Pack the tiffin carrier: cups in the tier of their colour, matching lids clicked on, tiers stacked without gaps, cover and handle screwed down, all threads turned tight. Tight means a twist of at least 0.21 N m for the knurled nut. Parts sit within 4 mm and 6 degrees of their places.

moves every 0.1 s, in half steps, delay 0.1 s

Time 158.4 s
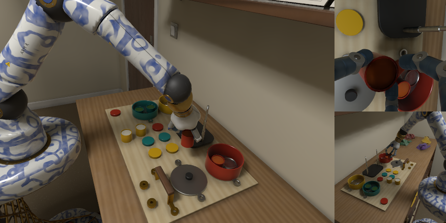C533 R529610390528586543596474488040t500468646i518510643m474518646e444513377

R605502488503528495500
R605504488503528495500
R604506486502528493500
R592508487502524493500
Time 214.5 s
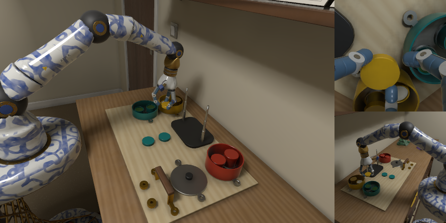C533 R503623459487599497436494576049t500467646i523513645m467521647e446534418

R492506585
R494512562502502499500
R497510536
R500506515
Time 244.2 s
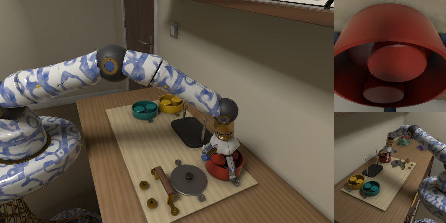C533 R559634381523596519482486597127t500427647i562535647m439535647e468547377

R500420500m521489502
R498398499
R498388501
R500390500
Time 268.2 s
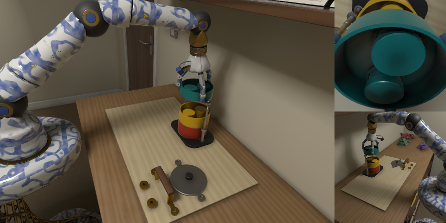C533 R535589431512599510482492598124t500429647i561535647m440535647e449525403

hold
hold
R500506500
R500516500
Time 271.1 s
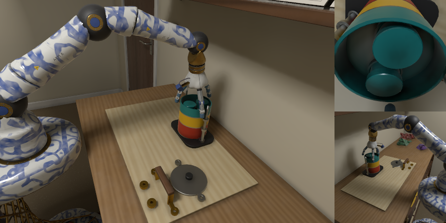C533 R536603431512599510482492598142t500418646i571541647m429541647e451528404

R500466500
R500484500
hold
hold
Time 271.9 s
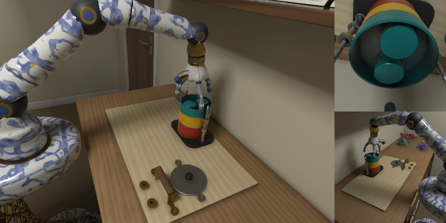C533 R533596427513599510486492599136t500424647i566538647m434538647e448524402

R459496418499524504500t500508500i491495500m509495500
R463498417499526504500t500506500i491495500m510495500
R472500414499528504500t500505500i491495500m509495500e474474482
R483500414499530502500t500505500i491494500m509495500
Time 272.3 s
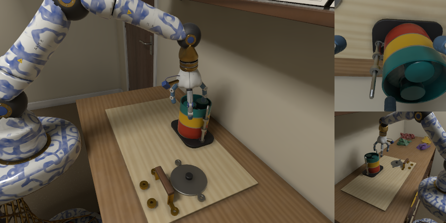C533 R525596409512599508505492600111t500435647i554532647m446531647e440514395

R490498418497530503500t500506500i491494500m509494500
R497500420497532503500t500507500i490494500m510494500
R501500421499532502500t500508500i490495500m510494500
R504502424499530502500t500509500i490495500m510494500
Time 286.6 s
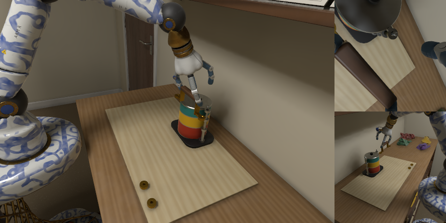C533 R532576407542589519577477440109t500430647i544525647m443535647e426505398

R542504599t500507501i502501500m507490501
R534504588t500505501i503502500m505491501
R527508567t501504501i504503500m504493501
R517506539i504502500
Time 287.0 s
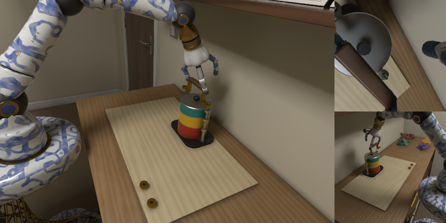C533 R540577429542589520577477441111t500429646i545526648m443535647e433514408

R506502515t501507501i500500499m507492501
Rt501509502i496498500m510490501
hold
hold
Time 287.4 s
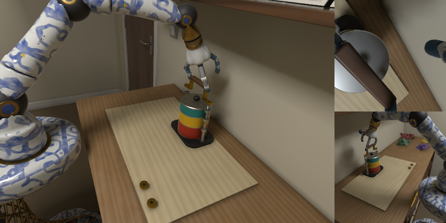C533 R542578434542588520577476441112t500429647i547527647m442534647e435517410

R499500498
R497502497501502498500m510489501
R497506497501504498500
R497508497t501508501m509490501
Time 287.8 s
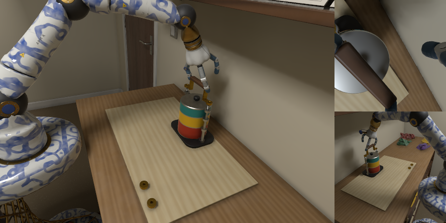C533 R542578434544588520576476440110t500429647i544526647m443535647e435516410

R499516498t501507501i502501500m507490501
R499522498t501506501i503501500m506491501
R499522498t501505501i504502500m505492501
R500518500t501506501i502501500
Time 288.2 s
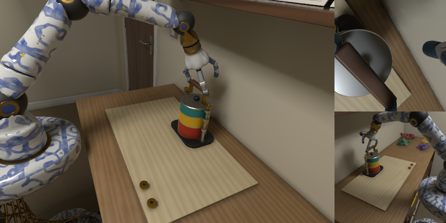C533 R542582433544588520576476439111t500429647i546526648m442535647e435516410

R500510500t501508501i498499500m509490501
Rt501509501m510489501
Rt501508501
Rt501508501i498499500
R500500500t500506501m508492501
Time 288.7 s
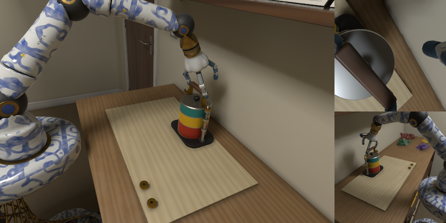C533 R542584434544588520576476439110t500430647i544525648m442535646e435517411

Rt500502501i501500500m503497501
Rt500499500i501501500m499500500
Rt500499500i502501500m499500500
R500500500499500498500t500498500i503502500m498501500
Rt500498500i503502500m498501500
Rt500495500i507504500m495502500
Rt500492499i516509499m491504500
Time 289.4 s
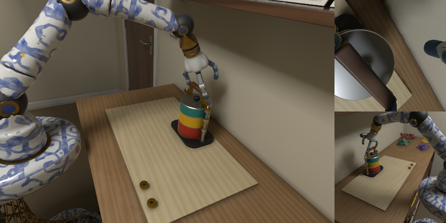C533 R542584434544587520576475439117t500427647i547527648m439537646e435516411

Rt500496500i517510499m493503500
Rt500501500m497501500
Ri506504499m502498500
hold
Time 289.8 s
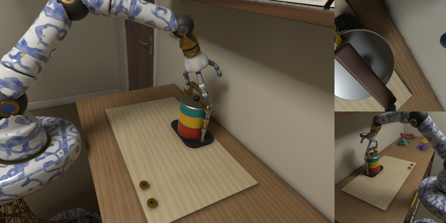C533 R542584434544587520576475439137t500423646i565537647m432539646e435516411

R498498499e497500505
R488490495i501500500e488492503
R477480492
R467466484
R460458482
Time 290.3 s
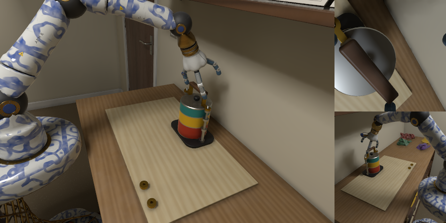C533 R539582432545587520576475439136t500424646i566538647m434538646e432514411

R464464483
R474476488
R488488495
hold
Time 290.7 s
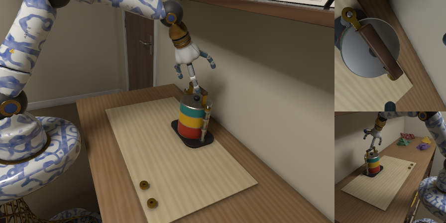C533 R532575429545587520576475439136t500424646i566538647m434538646e424508407

hold
R499500498
R497500497t500503500i497499500m503498500
R489496484496494501500t500509500i493496500m508496500
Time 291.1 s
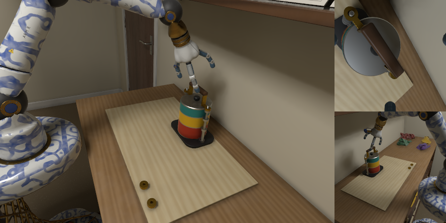C533 R532575429544587520576475439136t500424646i566538647m434538646e424508407

R481492468492488502500t500512500i490494500m511494500
R469494446486478504500t500510500i490494500m511494500
R459498433481470505500t500506500i490494500m511494500
R455500425479468506500t500504500i490494500m511494500
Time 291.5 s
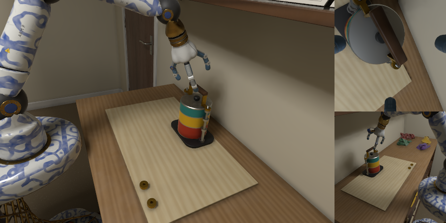C533 R527574422542589519581473448114t500435646i556532647m444532646e422505402

R454500421479468506500t500505500i490494500m511494500
R454500421481468507500t500506500i490494500m511494500
R454500423481468507500t500508500i490494500m510494500
R454500423482466509500t500509500i490494500m510494500
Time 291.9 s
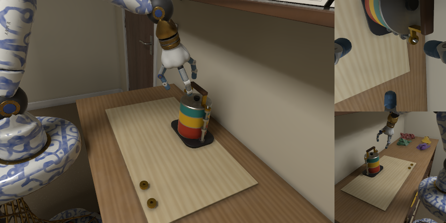C533 R517574405535593515592470474091t500441646i545526647m457525646e416500393

R454500421482466509500t500509500i489494500m510494500
R454502421484466509500t500509500i489494500m510494500
R454502423484466509500t500511500i489494500m510494500
R454506423484466511500t500512500i491495500m504497500
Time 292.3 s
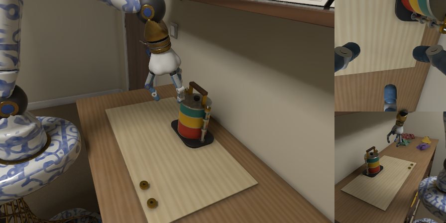C533 R507574388527596511596473502065t500452646i533519647m469518647e411496385

R454512423484466511500t500512500i495497500m504497500
R456528423486466510500t500512500i497498500m503498500
R456544423486466510500t500501499i497498499
R461566434488470509500t500503499i492496498m508496498
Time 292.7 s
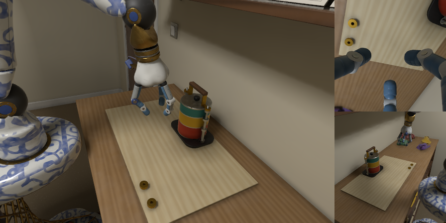C533 R497578371518598506593481530045t500467647i525514647m475514647e408495379

R466584445490476509500t500504500i499500500m501500500
R476596459494482508500t500503500i498499499m502499499e543514519
R484602473495488505500t500506499i496497498m505497498
R490604486496494501500t500502501i502501501m498501501
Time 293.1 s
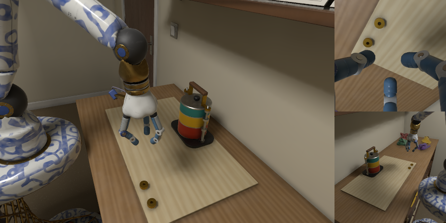C533 R489596359511599503587489548036t500471646i521512646m478513646e414497380

R494606493498498501500t500501500i499500500m501499500
R497608497t500500501i505503502m496502502
R502604499i503502501
R500584500
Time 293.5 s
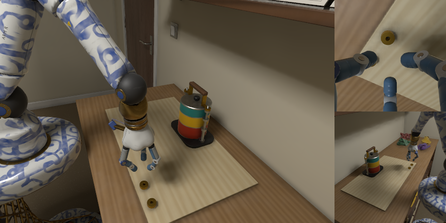C533 R488619356509600502585491551034t500473646i520512646m479512646e428503384

R501560502
R501530502
R500508500
hold
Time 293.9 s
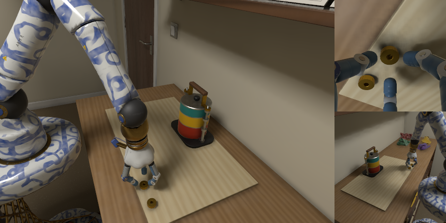C533 R488633356510600501585491551037t500473647i523513647m477513647e438509383

hold
hold
hold
R502514499
R502528499499498498500e520514499
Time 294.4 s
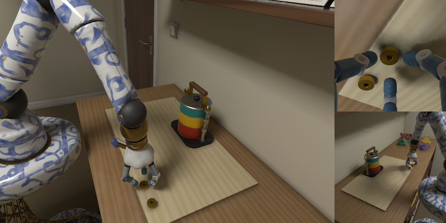C533 R488633356510599501585491551037t500473647i523513647m477513647e437508382

R502530499
R501524502
R500512500
R500504500
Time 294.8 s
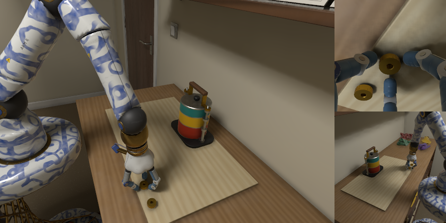C533 R489639357511599501585490552037t500473647i523513647m477513647e442511382

hold
hold
Rt500505500i496497500m505497500
hold
Rt500505500i495497500m505497500
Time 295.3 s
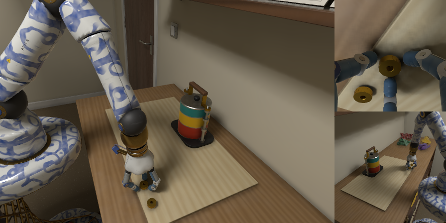C533 R489640357511599501585490552036t500474647i523513647m478513647e442512382

Rt500505500i495497500m505497500
Rt500505500i495498500m505497500
Rt500500499i495497500m501499500
Rt500502499i497499499m504498498
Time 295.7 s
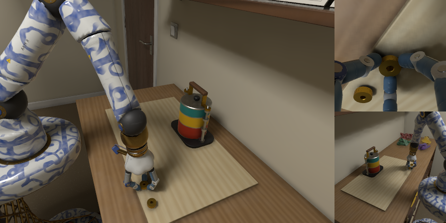C533 R489640357511599501585490552024t500480647i517510647m483510648e442512382

Rt500506497i493496496m508495495
R500486500t500506498i495497497m507496497
R500462500
R500434500m505497498
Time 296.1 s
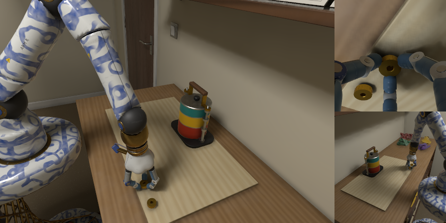C533 R489638357511599501585490552023t500480646i517509647m484509647e441511382

R500410500m506497497
R500396506i494496497m507496497
R500392515t500506498i493496497
R501396527501498502500m508496497
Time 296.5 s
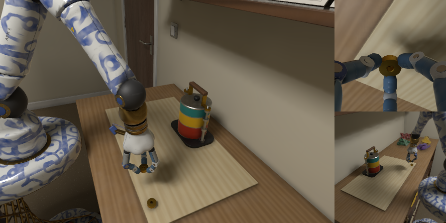C533 R488617358511599501585490552023t500480646i517509647m484509647e428503384

R503402541500496500500
R503414557500494500500
R502428574501492502500i493496496
R504446590501490502500
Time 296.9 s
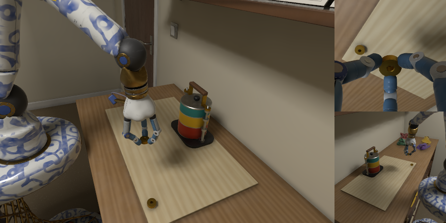C533 R489597368512599502583489555023t500480647i517509647m484509647e413497382

R503466603501490502500
R504482607501490502500
R509492609500488500500
R513498608500488500500e514510542
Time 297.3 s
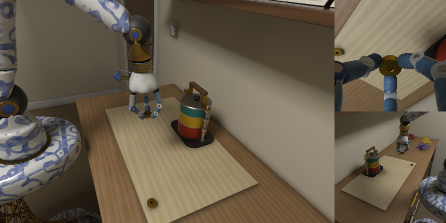C533 R489591390510599502578490561023t500480647i517509646m484509647e409496384

R519500607502490499500t500505498i493496497m506496497e520514550
R527500605502490499500i494497498
R534500603502490499500i493496497
R542500600502490499500t500506498m507495496
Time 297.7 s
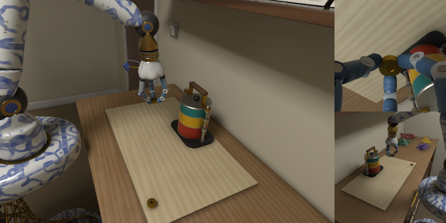C533 R494591413510599503573491567023t500480647i517509646m484509647e413499394

R545500597502492499500
R551500594502492499500
R556500590502494499500m507496497
R562500589502494499500
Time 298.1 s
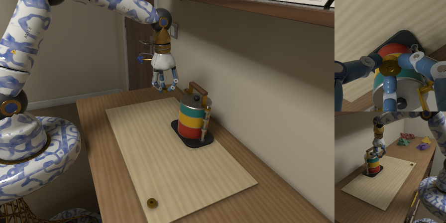C533 R504590435509600503569491572022t500480647i517509646m484509647e422507407

R567500587501494498500
R573500571503494497500
R577500547504494499500
R568500513
